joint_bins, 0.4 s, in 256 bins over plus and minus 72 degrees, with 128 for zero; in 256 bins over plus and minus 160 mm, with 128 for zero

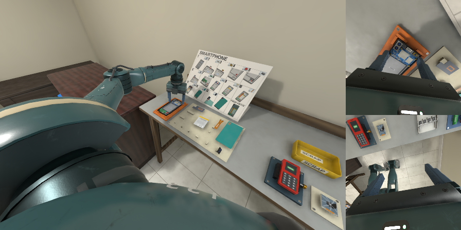R joints 113 77 -81 119 -69 114 -133, 330 -340 259, 0 0 -100, 0 -100 0, 110. L joints 77 53 -81 62 84 -86 33, 548 439 28, 0 0 -100, 42 -91 0, 76. Torso joints 350. Base. Camera 91 56 460, 54 49 -68, 67 -74 0

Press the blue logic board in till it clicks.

128 128 128 128 128 128 128 255 128 128 128 128 128 128 128 78 128 128 128 128
